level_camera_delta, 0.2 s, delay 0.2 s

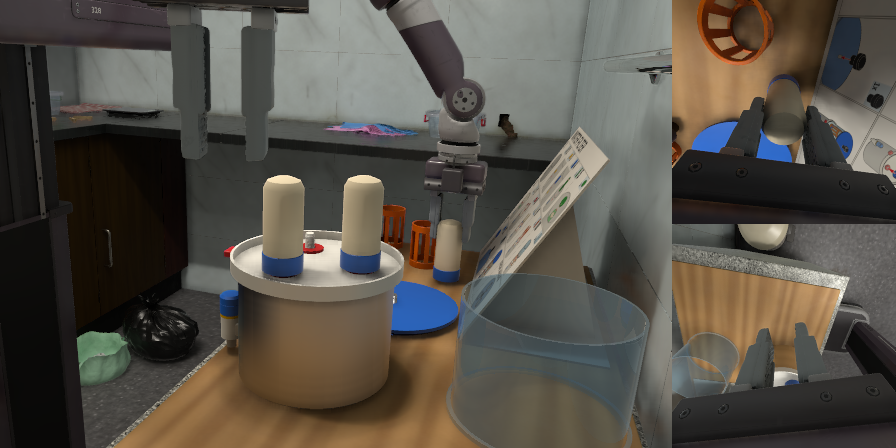R -64 46 351, 0 100 -1, -100 0 -4, 26. L 207 273 959, 0 100 0, 94 0 -34, 43. Base. Camera 375, 1 27 96, 100 -4 0

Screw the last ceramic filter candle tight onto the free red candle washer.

R500500500 L473457469500458500495 B500500500
